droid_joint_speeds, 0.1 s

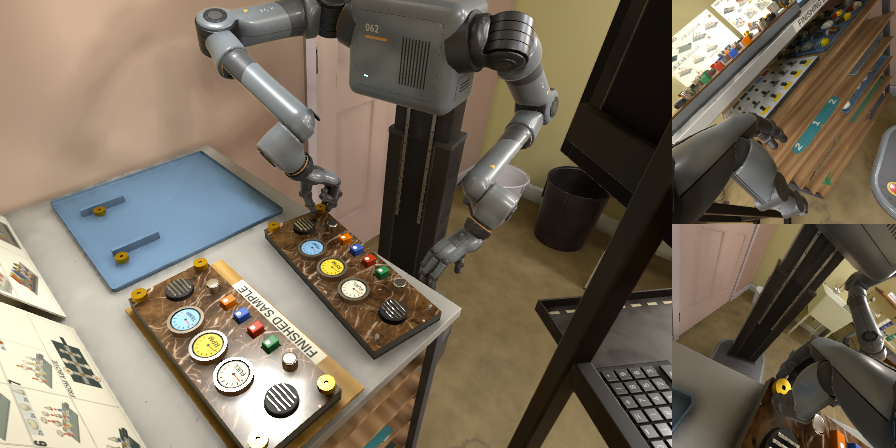R joints 76 48 -89 112 119 -69 -94, 371 -41 928, 0 0 -100, -94 33 0, 18, tips 17 31 123, 25 65 124, 6 65 124, -14 42 56. L joints -52 17 -9 132 32 -47 -37, 252 250 782, 0 0 -100, -87 50 0, 80, tips 17 2 123, 28 -94 124, 6 -95 125, -17 -96 121. Torso joints 736. Base. Camera 1061 503 1533, -65 -47 -60, -59 81 1

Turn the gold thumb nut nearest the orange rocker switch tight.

[-0.10, 0.65, -0.18, 0.66, -0.48, 1.34, 1.68, 0.97, 0.000, 0.000, 0.000, 0.000, 0.000, 0.000, 0.000, 0.000, 0.000, 0.000, 0.000, 0.000, 0.01, -0.01, -0.01, -0.02, -0.01, 0.00, 0.00, 0.16, 0.000, 0.000, 0.000, 0.000, 0.000, 0.000, 0.000, 0.000, 0.000, 0.000, 0.000, 0.000, 0.005, 0.000, 0.000, 0.00]
